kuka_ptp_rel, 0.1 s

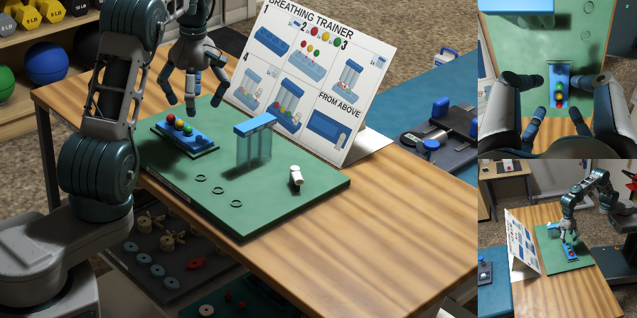R joints -12 -27 31 76 -1 73 -104, 574 315 144, 0 1 -100, -80 60 0, 74, tips 0 -47 157, 46 0 157, 0 46 157, -46 0 157. Torso joints 534. Camera -203 -1054 1035, 46 69 -56, 84 -54 2

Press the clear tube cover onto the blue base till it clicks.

PTP_REL {A1 1.39, A2 1.05, A3 -0.56, A4 -1.32, A5 -0.27, A6 1.89, A7 -2.17}
GRIP(75.1)
